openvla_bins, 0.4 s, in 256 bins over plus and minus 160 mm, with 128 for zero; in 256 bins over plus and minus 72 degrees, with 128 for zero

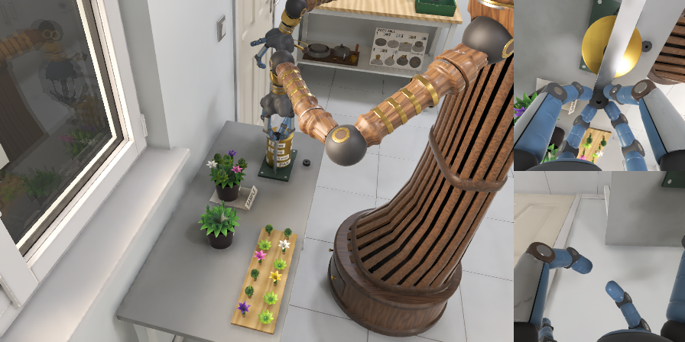R 48 -441 1758, -36 66 66, -80 16 -59, 36, tips 0 -28 163, 146 0 157, 0 28 162, -146 0 157. L 75 -138 1522, -2 76 65, 68 -47 57, 25, tips 0 23 178, 23 -5 178, -2 -21 178, -21 4 178. Camera 1098, 2 -75 -66

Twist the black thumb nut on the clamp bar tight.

128 128 128 128 128 128 46 128 128 128 128 128 128 128 128 128 128 128 128 127 128 128 128 138 137 13 128 130 129 131 122 129 124 124 130 125 130 130
